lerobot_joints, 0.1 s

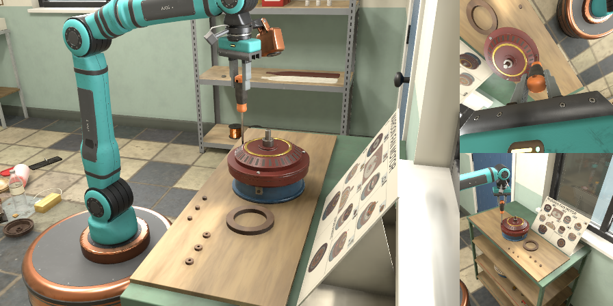R joints 17 -2 84 0 98 -75, 599 -164 283, 0 0 -100, -84 54 0, 31. Base. Camera 832 -1323 620, -21 89 -41, 98 21 -4
{"j1.pos": 17.0, "j2.pos": -2.1, "j3.pos": 83.8, "j4.pos": 0.2, "j5.pos": 98.0, "j6.pos": -74.5, "grip.pos": 28, "forward.pos": 0.0, "left.pos": 0.0, "turn_left.pos": 0.0}

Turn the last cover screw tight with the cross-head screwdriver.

{"j1.pos": 16.9, "j2.pos": -2.2, "j3.pos": 84.1, "j4.pos": 0.1, "j5.pos": 97.8, "j6.pos": -40.9, "grip.pos": 0, "forward.pos": -0.1, "left.pos": 0.1, "turn_left.pos": 0.0}
